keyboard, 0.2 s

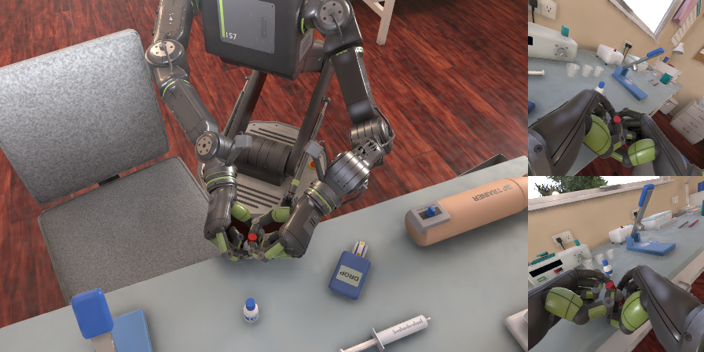R -23 704 415, 65 54 -53, -54 -17 -82, 8, tips 17 30 106, 18 62 108, 6 45 63, -10 43 56, -22 42 51. L -33 676 422, -89 46 0, 3 5 100, 3, tips 18 -33 106, 18 -59 108, 6 -44 66, -10 -40 58, -21 -41 53. Camera 720, 0 76 65, 100 1 0

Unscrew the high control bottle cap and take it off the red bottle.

R> x8 L> i3 q15 x3 middle 0 0 -1 ring 0 -1 -1 little 0 0 -1
